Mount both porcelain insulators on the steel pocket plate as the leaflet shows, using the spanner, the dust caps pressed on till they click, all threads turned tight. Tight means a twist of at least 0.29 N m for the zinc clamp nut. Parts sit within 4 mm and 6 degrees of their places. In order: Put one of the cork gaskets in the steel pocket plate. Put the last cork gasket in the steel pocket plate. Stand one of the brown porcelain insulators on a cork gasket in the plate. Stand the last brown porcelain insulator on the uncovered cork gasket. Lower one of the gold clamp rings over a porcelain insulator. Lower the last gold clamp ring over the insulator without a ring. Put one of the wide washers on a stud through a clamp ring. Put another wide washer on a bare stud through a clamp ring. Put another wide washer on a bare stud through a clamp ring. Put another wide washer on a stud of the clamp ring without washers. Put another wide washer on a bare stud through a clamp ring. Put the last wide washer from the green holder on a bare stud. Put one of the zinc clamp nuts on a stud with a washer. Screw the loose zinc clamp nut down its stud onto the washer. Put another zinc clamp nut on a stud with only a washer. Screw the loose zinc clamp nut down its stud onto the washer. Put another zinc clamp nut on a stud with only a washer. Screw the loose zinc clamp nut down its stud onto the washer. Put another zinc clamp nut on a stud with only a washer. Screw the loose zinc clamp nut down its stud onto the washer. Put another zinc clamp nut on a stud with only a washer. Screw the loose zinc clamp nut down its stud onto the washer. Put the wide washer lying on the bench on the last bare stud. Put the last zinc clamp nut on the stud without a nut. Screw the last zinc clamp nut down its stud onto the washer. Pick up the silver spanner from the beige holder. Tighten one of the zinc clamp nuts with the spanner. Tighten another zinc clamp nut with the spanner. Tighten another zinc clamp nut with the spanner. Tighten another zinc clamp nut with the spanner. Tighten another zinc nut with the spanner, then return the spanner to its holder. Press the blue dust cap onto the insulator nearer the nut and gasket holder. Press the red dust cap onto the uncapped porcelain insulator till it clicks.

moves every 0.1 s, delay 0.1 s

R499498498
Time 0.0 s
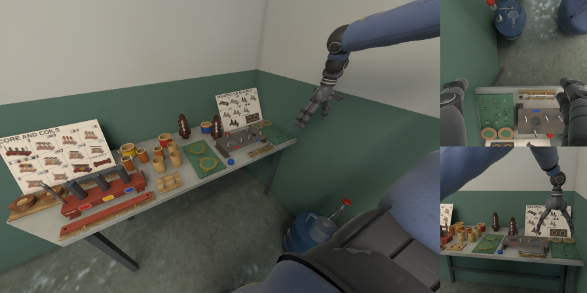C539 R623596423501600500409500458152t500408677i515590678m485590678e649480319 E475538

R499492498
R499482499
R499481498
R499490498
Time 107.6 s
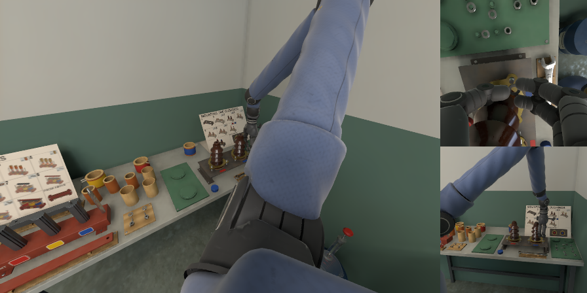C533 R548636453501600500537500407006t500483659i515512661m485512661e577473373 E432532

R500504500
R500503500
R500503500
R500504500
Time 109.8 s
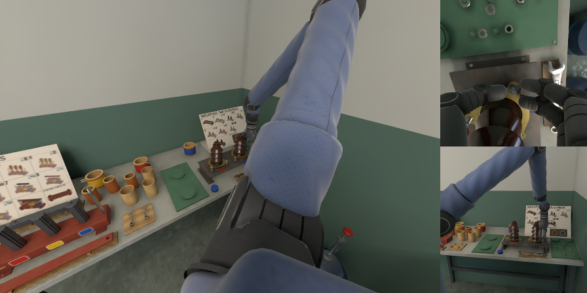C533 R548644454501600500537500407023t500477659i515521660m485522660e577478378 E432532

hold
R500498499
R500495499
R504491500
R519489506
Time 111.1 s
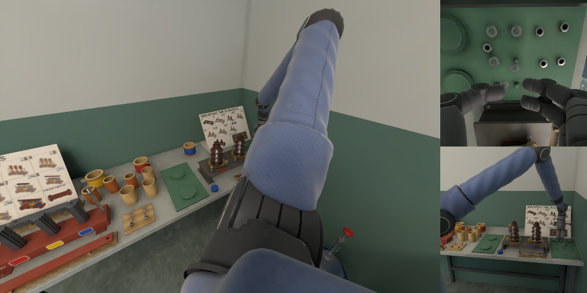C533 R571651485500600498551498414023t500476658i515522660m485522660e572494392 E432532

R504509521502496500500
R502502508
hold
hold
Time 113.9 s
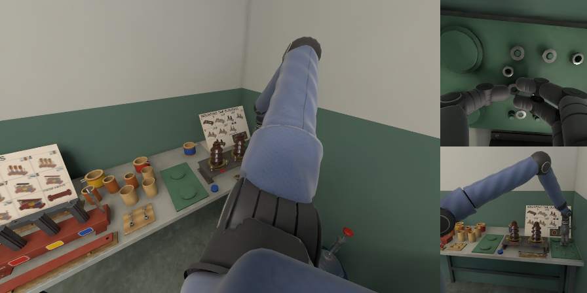C533 R572660491500600500555500416006t500483659i515513661m485511660e571503397 E432532

R501498499m500498499
hold
hold
hold
R500494499
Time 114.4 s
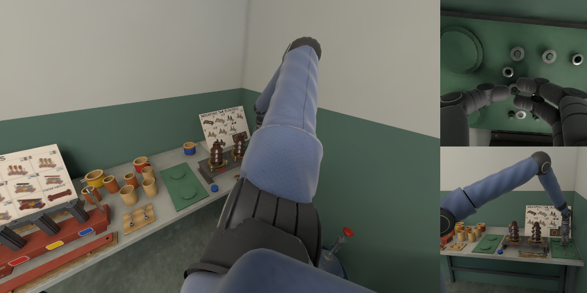C533 R572660491500600500555500416006t500483659i515513660m485511660e571503397 E432532

R499489498500499500500e502503500
R495480497500494500500
R489473495500486500500
R479467490500473500500
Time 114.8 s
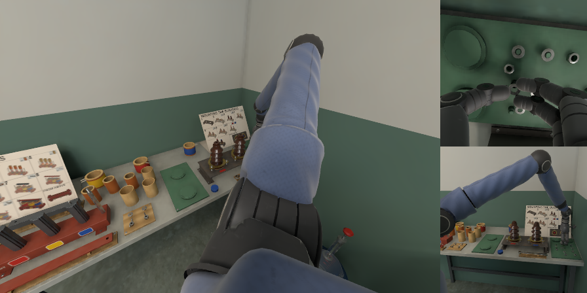C533 R569653490500600500563500423006t500483659i515513660m485511660e569497395 E432532

R469465488500462500500
R466465487500459500500
R464469487500458500500
R462475486499457500500
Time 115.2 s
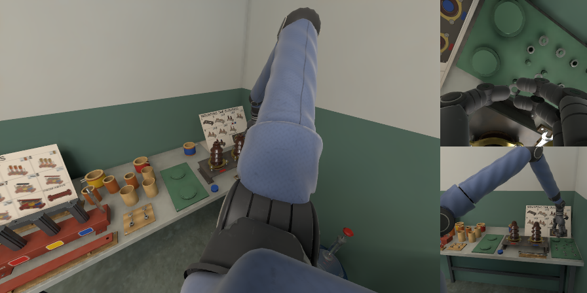C533 R557640486501600501594499465006t500483659i515513660m485511660e555481390 E432532

R459481485499457501500
R456489484499457501500
R457495482500458501500
R460498477500458501500e467491499
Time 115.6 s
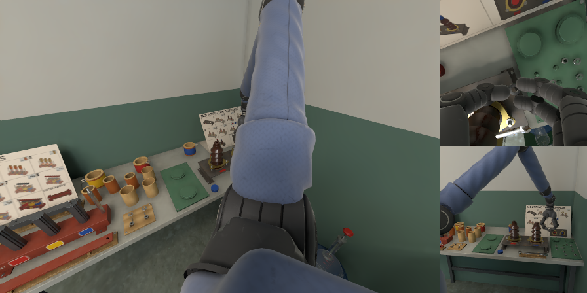C533 R536634479501600500592499539006t500483659i515513660m485511660e537471387 E432532

R466498473499461501500e470491497
R476498474499469501500e476494497
R486498481500480501500e486498499
R494498490500491501500e495502502
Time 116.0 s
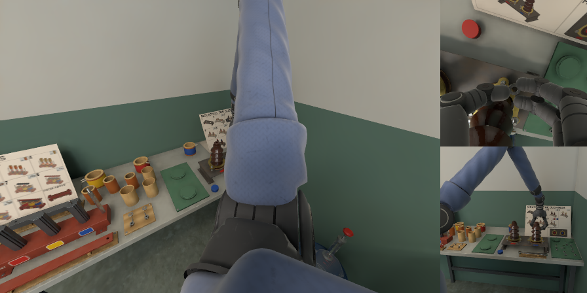C533 R526633470501600500566499575006t500483659i515513660m485511660e525465384 E432532

Re501505505
R501499499
R501499499500500500500
hold
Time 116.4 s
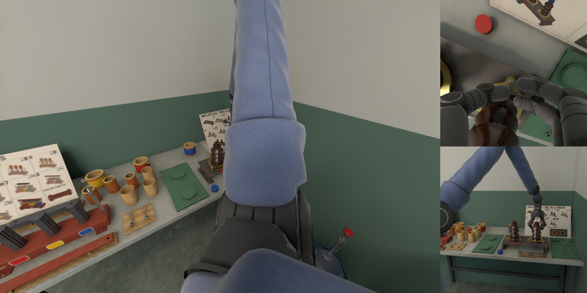C533 R525634468500600500562500578006t500483659i515513660m485511660e524465384 E432532

R500500498
R501502497
R501504497
R501504497
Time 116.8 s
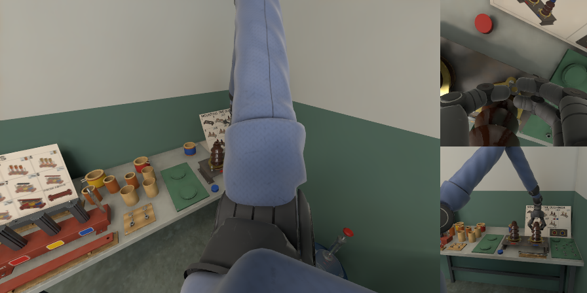C533 R525635468500600500562500578006t500483659i515513660m485511660e525466384 E432532

R501504497
R501503497
R500503496
R500503496
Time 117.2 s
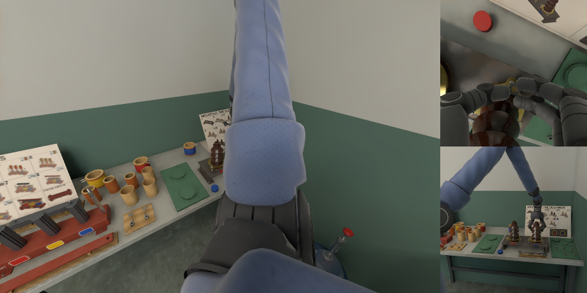C533 R525637467500600500562500578006t500483659i515513660m485511660e525467385 E432532

R501503497
R501504498
R501504499
R501504499
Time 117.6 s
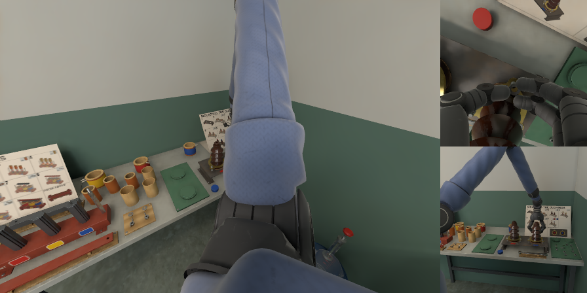C533 R525640466500600500562500578006t500483659i515513660m485511660e525468386 E432532

R500503498
R500503498
R501504498
R501498499
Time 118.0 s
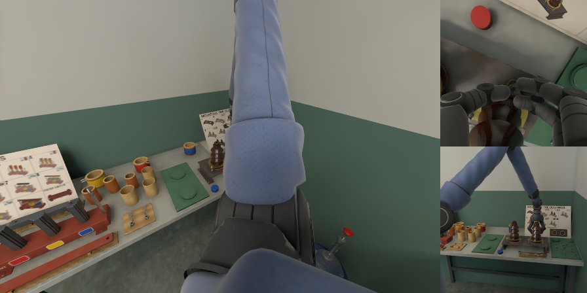C533 R525642466500600500562500578006t500483659i515513660m485510660e525469387 E432532

Ri500496498m500500501
R500497499
hold
hold
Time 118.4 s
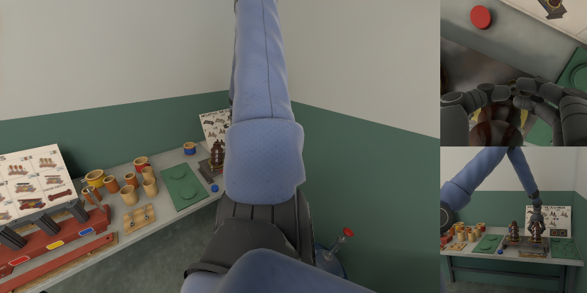C533 R525642466500600500562500578005t500484659i515513660m485510660e525469387 E432532

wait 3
R500499500
R500500500
R500500498
R500500497
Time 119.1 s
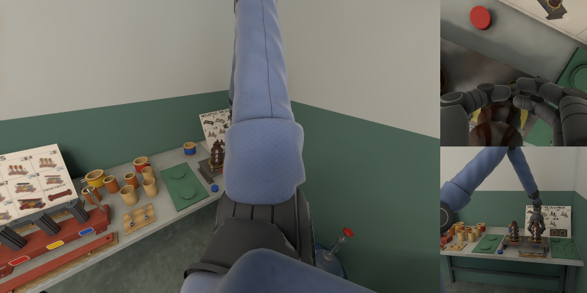C533 R525642467500600500562500578005t500484658i515513660m485510660e525469388 E432532

R500500497
R501500497m500498499
R502499498
Rt500502500
